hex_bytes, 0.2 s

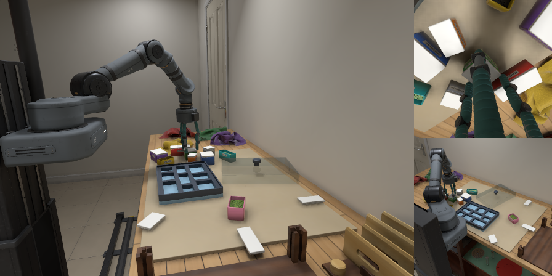R -101 332 1208, 1 100 1, -96 2 -26, 68. Base. Camera 396, -1 23 97, 100 3 0

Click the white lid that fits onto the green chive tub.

7FE8027777F58008008B6800800800
